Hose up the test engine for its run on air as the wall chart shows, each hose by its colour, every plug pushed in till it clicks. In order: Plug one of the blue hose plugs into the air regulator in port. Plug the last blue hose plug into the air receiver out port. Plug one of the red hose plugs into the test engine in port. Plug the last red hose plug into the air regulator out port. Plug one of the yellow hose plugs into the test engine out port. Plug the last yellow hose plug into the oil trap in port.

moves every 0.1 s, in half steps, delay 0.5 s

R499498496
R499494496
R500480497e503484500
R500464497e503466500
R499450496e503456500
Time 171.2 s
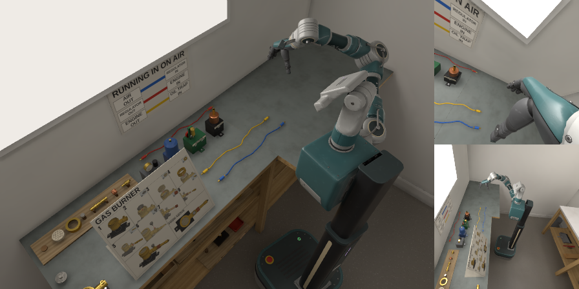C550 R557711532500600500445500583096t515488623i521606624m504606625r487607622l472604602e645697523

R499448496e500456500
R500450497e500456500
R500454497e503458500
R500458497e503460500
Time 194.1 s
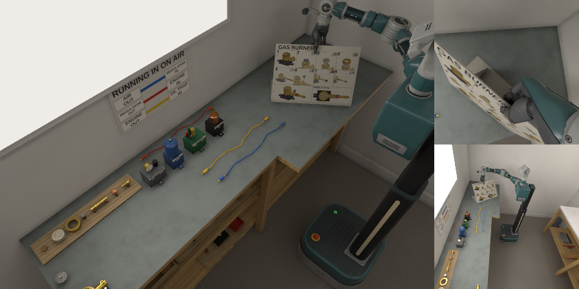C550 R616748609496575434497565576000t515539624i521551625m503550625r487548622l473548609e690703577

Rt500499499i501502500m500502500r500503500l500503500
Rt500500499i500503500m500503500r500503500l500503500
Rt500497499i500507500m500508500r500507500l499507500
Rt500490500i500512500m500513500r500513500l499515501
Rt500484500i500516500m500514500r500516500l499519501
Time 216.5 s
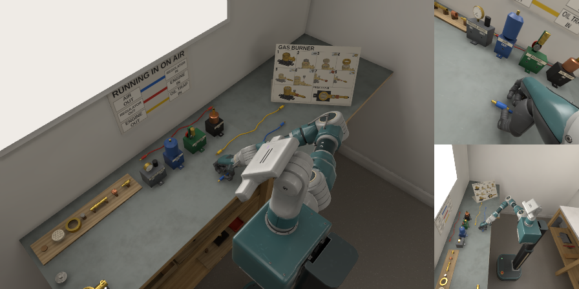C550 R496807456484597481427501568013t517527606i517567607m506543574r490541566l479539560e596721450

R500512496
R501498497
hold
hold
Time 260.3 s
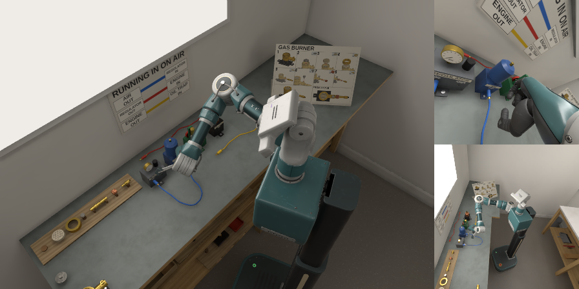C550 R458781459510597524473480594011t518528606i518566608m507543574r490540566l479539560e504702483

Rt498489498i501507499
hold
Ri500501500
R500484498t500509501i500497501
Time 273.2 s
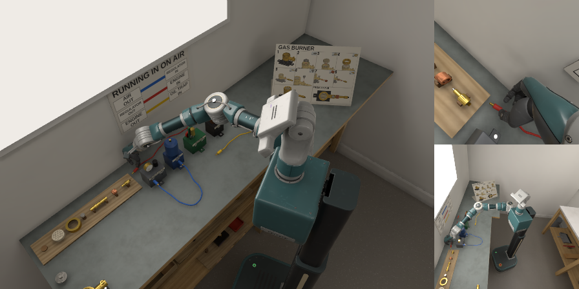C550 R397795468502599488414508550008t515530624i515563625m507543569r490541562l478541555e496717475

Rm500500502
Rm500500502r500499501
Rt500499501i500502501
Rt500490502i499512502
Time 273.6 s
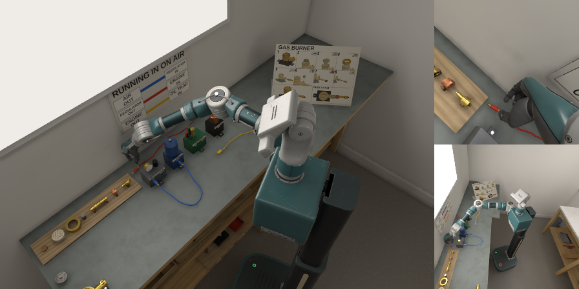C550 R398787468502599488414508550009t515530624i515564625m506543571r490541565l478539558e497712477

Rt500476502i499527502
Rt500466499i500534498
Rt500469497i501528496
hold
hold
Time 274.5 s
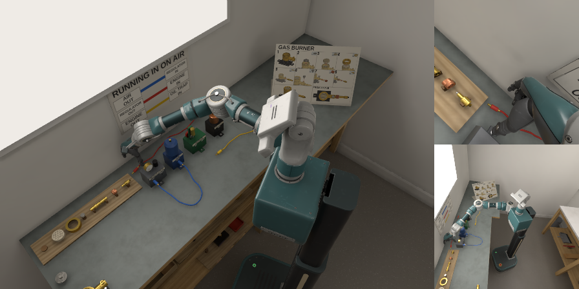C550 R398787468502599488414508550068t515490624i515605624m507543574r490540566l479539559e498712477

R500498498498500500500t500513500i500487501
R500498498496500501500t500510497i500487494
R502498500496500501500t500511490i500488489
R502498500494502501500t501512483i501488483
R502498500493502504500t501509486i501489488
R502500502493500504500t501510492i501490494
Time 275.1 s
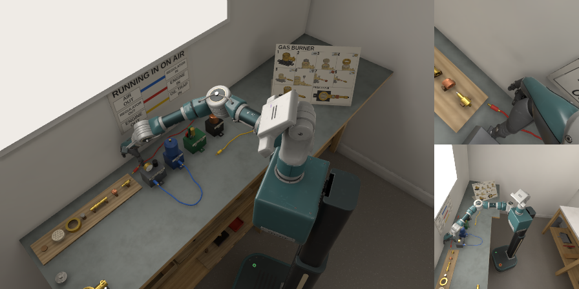C550 R398787468502599487414508550057t515498624i515597625m507543574r490540566l479539559e497712477

R502500502492500502500t501511497i501490499
R500498502490502502500i500495500
R500498500488502503500t500502500i501496500
R502502500488502503500i500498500
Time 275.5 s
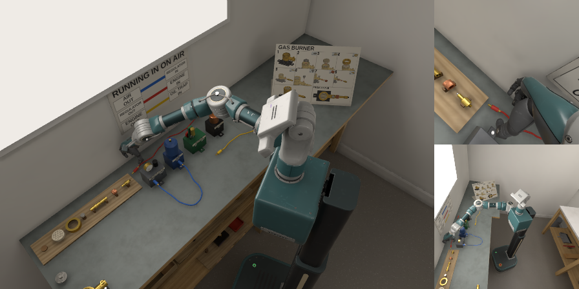C550 R398787468501599483414510551032t517514612i516579611m507543574r490540566l479539559e498713478

R502512500t499499500
R502524500t500503500
R501532496t500503499i501496499
R501534496500500500500i500500499
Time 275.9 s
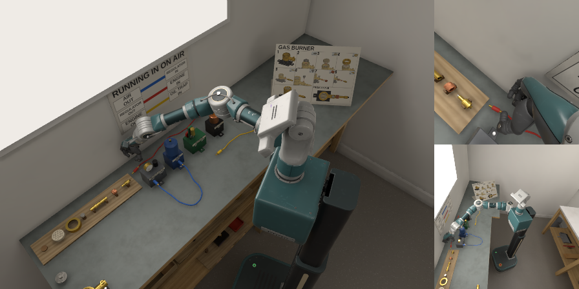C550 R398787468499597477415511551016t517525606i517569608m507543574r490540566l479539559e500714479

R502532498i500501500
R503534497
R503532497
R503530497
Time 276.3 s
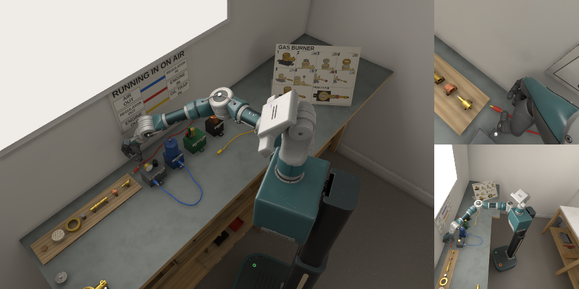C550 R398791469498596472415513551015t517525607i517567608m507543574r490540566l479539559e500718478

R502518498
hold
hold
hold
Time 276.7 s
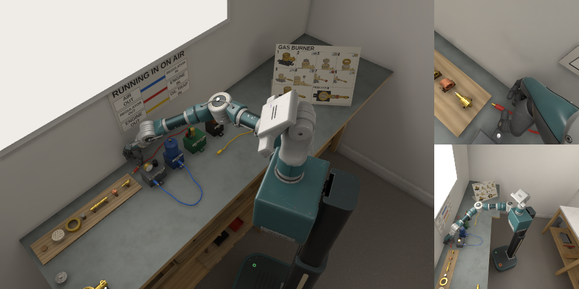C550 R398797468498596472415513551013t517527606i517567607m507543574r490540566l479539559e499721477

hold
hold
hold
R503500497
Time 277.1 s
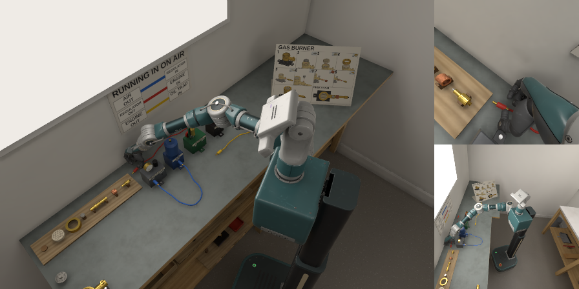C550 R398802468498596472415513550013t517526606i517567608m507543574r490540566l479539559e498723476

R503504497
R502510498
R501512496
R501510496
R503508497
R503510497
R502510498
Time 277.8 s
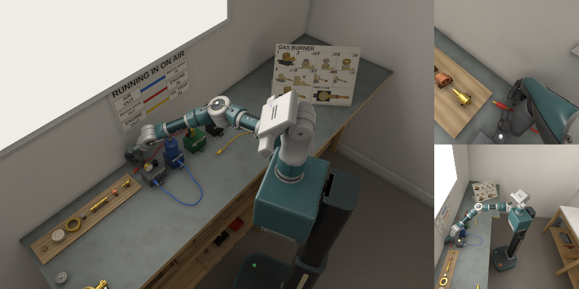C550 R398802469498596472415513550013t517526606i517567608m507543574r490540566l479539559e499723476

R502510498
R502510498500502500500
R503510495
R503510495
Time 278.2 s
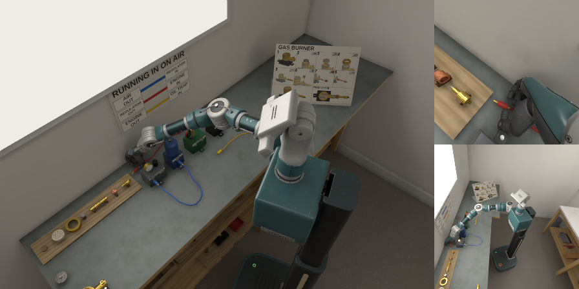C550 R398805468498596472415513550013t517526606i517567608m507543574r490540566l479539559e498725474

R502510498
R502510498
R503496497
hold
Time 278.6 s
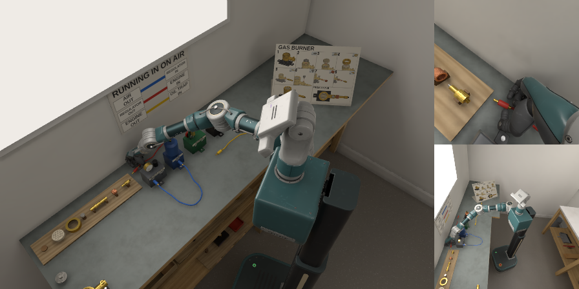C550 R398808468498596472415513551013t517526606i517567608m507543574r490540566l479539559e498727473

hold
hold
hold
hold
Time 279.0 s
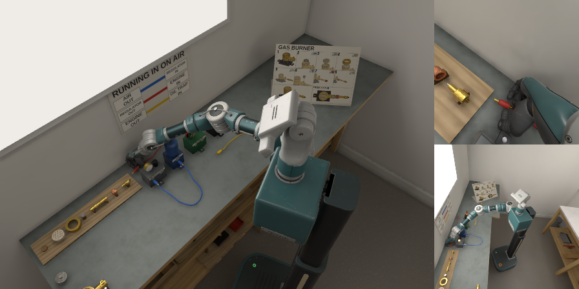C550 R398809468498596472415513551013t517526606i518566607m507543574r490540566l479539559e497728473

R502500498
R502502498
hold
Ri499501501
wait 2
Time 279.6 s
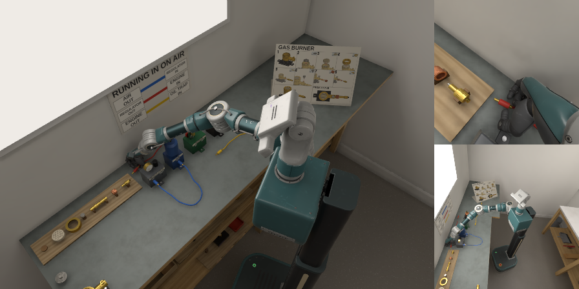C550 R398809469498596472415513551013t517526606i517567607m507543574r490540566l479539559e497728473

Rt501504501i501496501
hold
Rt500504500i500495500
Rt500503500i500495500
Ri500495501
Rt500502500i500496501
Rt500503500i500495501
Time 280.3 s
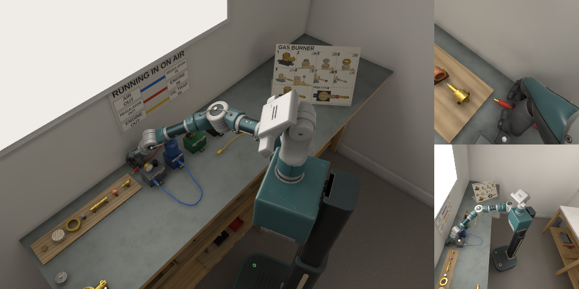C550 R397809469498596472415513551009t517529607i518564608m507543574r490540566l479539559e497728473

Ri500499500
Rt501507496i502492495m500500499r500500499l500500499
Rt502515490i503485489m500500497r500500497l500500497
Rt503521486i505480485
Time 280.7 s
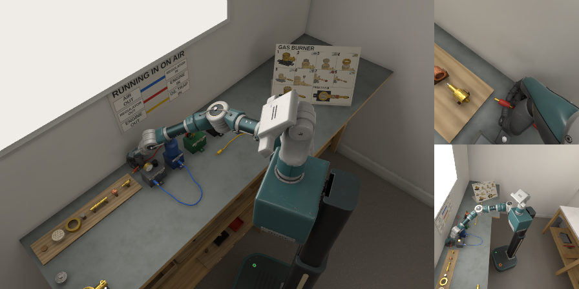C550 R397809469498596472415513551003t517532607i518558608m507543574r490540566l479539559e497728473

R503500495t502516490i503484489m500500497r500500497l501501497
Rt502515491m500500497r500500497l501501498
R503502497t502517490i504482488m500500497l501501498
Rt502519488i504480486m500500497r500500497l500500498
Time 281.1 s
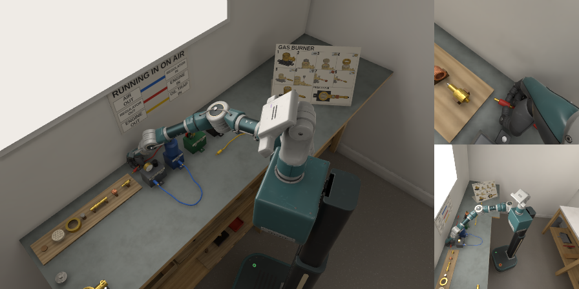C550 R398809469498596472415513551001t518534606i519556607m507543573r490540565l479539559e497728473

Rm500500497l500500498
Rm500500497r500501497l500500498
R503504495m500500497l500501498
hold
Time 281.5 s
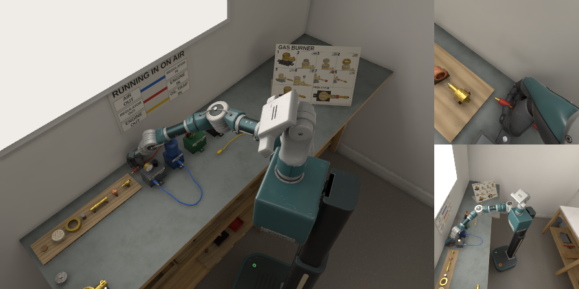C550 R397809468498596472415513551000t518535605i519556607m507543569r490540561l479540555e497728473

Rm500501498r500501498l500501499
hold
hold
R501480496t502517490i504482487m500501499r500502499
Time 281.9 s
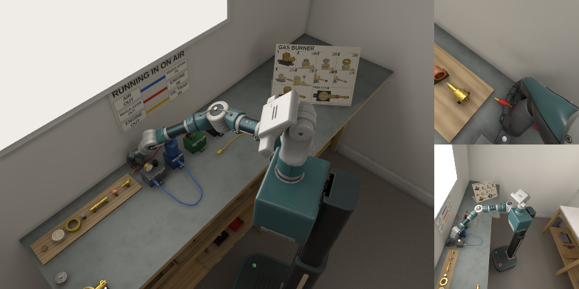C550 R398809469498596472415513551000t518535605i519556608m507543565r490541558l478541552e497728473

R501460496t501516491i503483488
R502440498t501513493i503485490l500500499
R507432494500500502500t500509496i502489493
R509412494499500506500t500504498i501493496m500500499r499501499l500501499
R515400493499500506500t500503498
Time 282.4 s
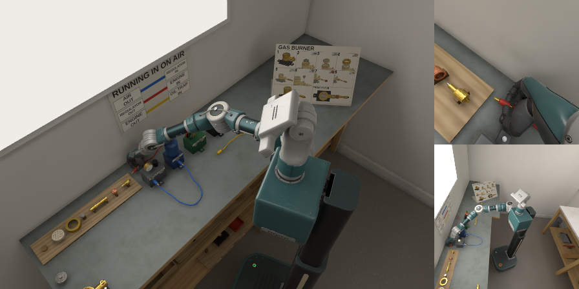C550 R398808468498596472415513551000t518535605i519556608m507545563r490542556l478542551e498727473

R517390492500500508500t500505497i501493495
R519390492498500509500t501506497i502492495m500500501r500499501l501499501
R519390492496502509500t501508496i502490493
R521392491495502507500t501509495i502489492
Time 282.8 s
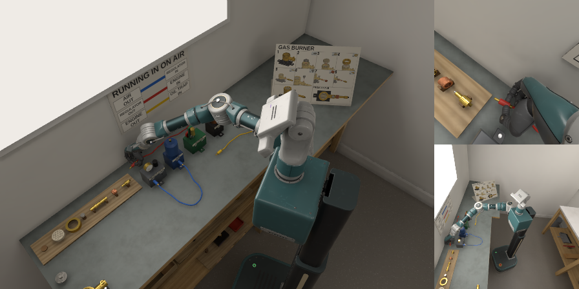C550 R398796468497596472415512551001t518535606i519556608m507545562r490543555l478542550e499721477

R520396489495502507500t501511495i503488492
R522398489495504507500t501512494i501486491
R522398489495506505500i499487491
R522398489493504506500t502510495i502488492e525458511
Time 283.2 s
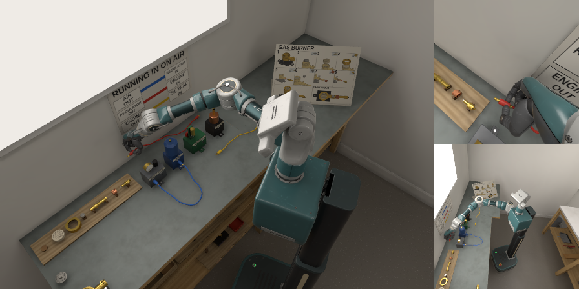C550 R402771467489595471415506552001t518535606i519556608m507545562r490543556l478542551e509707487

R520400489493504506500t502512494i502487491e522458507
R519402492493504506500t501508496i502490494
R517402494493504504500t500503499i501494497
R515402494493504504500i501494496
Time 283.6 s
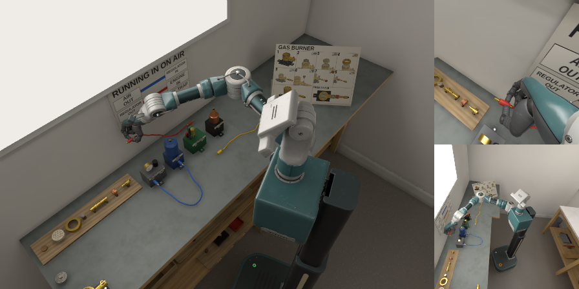C550 R406749466483593468416504555001t518535606i519556607m507545562r490543556l478542551e515698491

R513404495493504504500
R513406495492504502500
R512406497492504502500
R511406495492502502500
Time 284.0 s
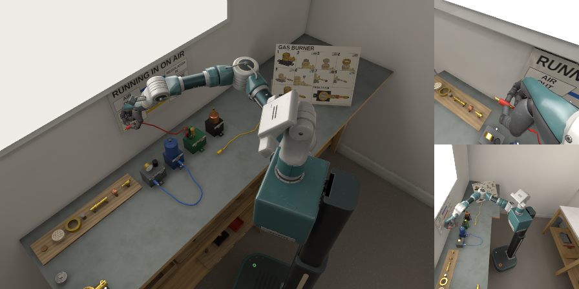C550 R409728464478591464418503557001t518535606i519556608m507545562r490543556l478542551e520690493

R513408493490502500500e502464489
R520414487489504496500
R533430474486506493500
R546450459483506488500
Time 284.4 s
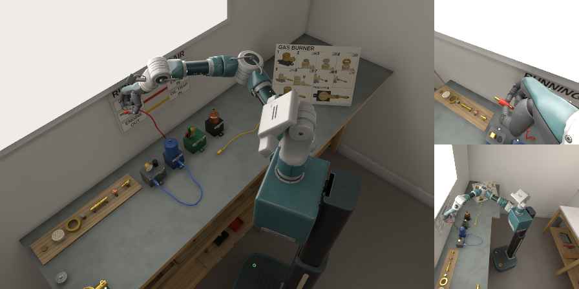C550 R412708464475588460420505560001t518534606i519556608m507545562r490543556l478542551e522684492

R554472451480504484500
R555490444479504482500t500505497i501492495
R552500439481504482500t500507496i502491494
R546500434481504482500t500509495i502490493
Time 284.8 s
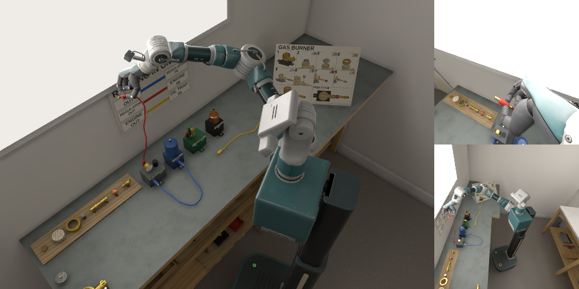C550 R416690462476585453422512562001t518534606i519556608m507545562r490543556l478542551e523676490

R534500425482504484500t501510495i503488492
R520502415484502485500t501511494i503487491
R498506410489502488500t501510495i503488492e468484477
R479506406492502492500t501505498i502492495e456480467
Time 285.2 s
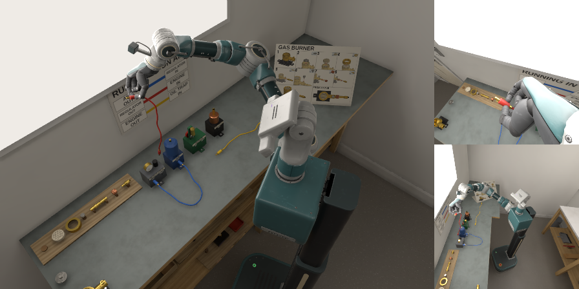C550 R427687451484580442427530562001t518534606i519556608m507545562r490543556l478542551e526674490

R466506407494502493500t500503499i501494496e446482459
R461506408497502495500
R461506408497502497500
R461506408495502497500
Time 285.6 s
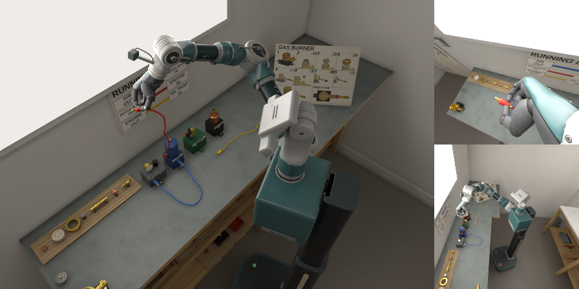C550 R432687434490574434433544559001t518535605i519556607m507545562r490543556l478542551e522672488

R461508410495502497500
R465510418497502497500
R478508448
R493502479
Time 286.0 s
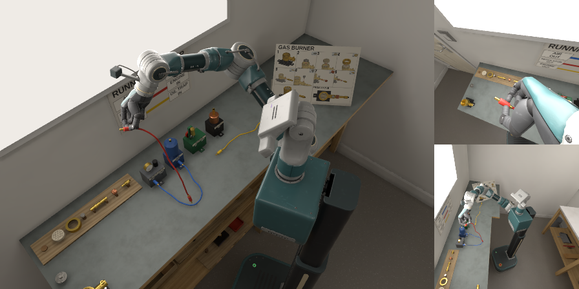C550 R424689414492572431436549559001t518534606i519557608m507545562r490543556l478542551e510668478

hold
hold
hold
hold
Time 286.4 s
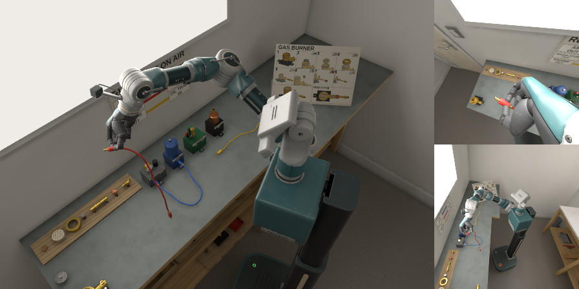C550 R417691398493571430438552559001t518534606i519557608m507545562r490543556l478542551e500667467

R501502494
hold
hold
hold
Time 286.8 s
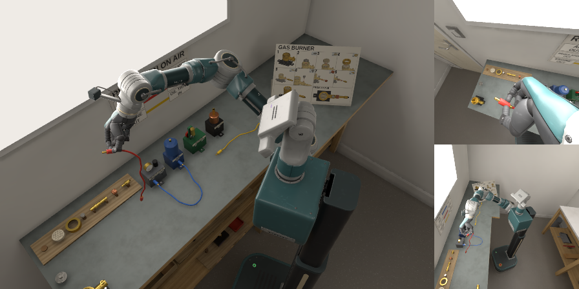C550 R417690399493571430438552559001t518534606i518557608m507545562r490543556l478542551e500667467

R493528479
R485556462498500498500
R487576468e483524496
R497578488500502500500e494524510
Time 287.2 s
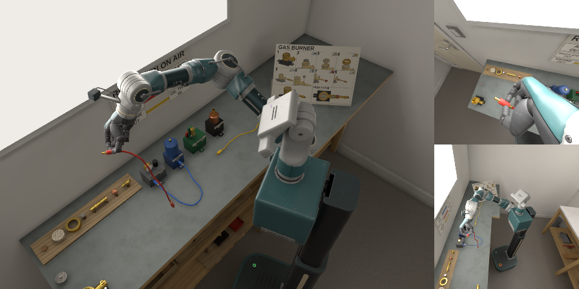C550 R417691398493571430438552559001t518534606i518557608m507545562r490543556l478542551e500667467

R516580509502510498500t501504498i502492495
R530578522503518495500t501503499i502493496
R540570532505528495500
R550562538505534493500
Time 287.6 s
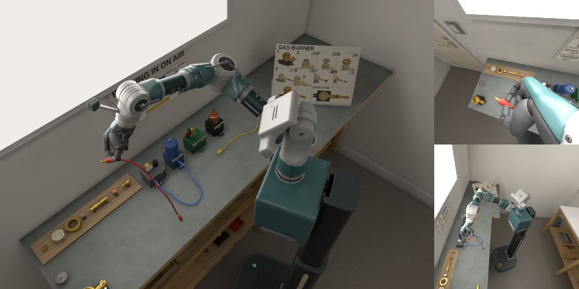C550 R415701394494570429438553558001t518534606i518557608m507545562r490543556l478542551e497670466

R554556541506538490500t500504498i500493495
R554554541506538490500t500506497i500492494
R552556539506538490500t500508496i501490493
R553556541506538490500t501509495i503489492
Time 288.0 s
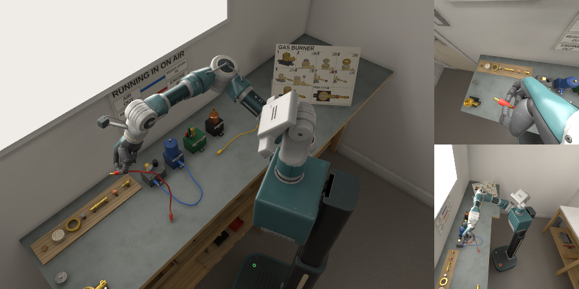C550 R420717398487572431447553566002t518534606i520556608m507545562r490543556l478542551e500674472

R553556541506538490500t500508496i502490493
R554556541506538490500t501509496i503489493e518500514
R553556541506538490500t500508497i502490494
R552554539506536490500t500506498i502492495
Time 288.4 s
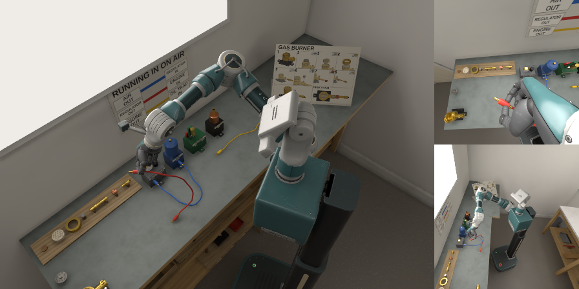C550 R430730408473575440471553579001t518534606i519556607m507545562r490543556l478542551e507674478

R552556539506536488500t500504498i502493495
R553556541506538490500t500503499
R553556541506538490500i501494496
R552556539506538490500
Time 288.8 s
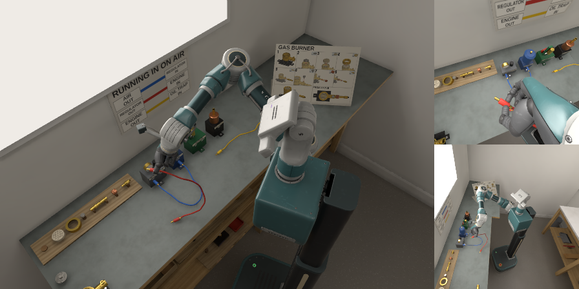C550 R441742418463579452497551586001t518534606i519556607m507545562r490543556l478542551e511674481

R552556539506538490500t500504498e507518511
R552556539504538491500e509518512
R551556542504538491500
R551556542506538490500
